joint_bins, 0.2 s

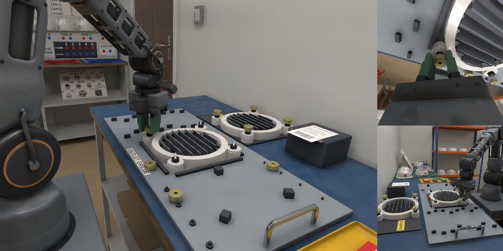R joints -31 6 123 0 51 -5, 364 183 863, 1 0 -100, 59 -81 1, 26. Torso joints 361. Base. Camera 132 -475 1129, 45 82 -35, 88 -47 3

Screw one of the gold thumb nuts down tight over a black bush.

129 129 127 129 129 215 1 128 128 128 128
